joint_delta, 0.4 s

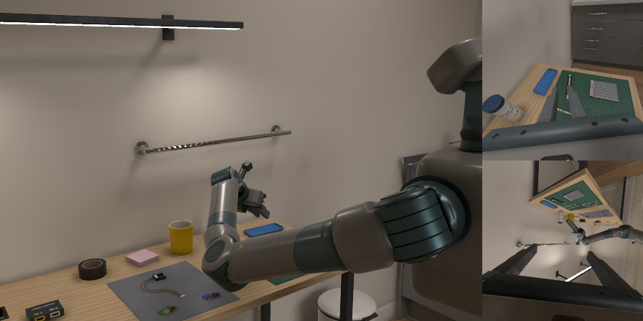R joints -13 40 70 134 -68 81 -15, 379 -447 296, 79 59 -19, -58 81 8, 128. L joints 63 10 -51 75 79 -66 -30, 735 -130 126, 15 -78 -61, -98 -21 3, 23. Torso joints 621. Camera -247 976 639, 68 -70 -22, -72 -70 -1

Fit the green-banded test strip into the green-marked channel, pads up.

R500500500501500500500500 L533405448306522442310500
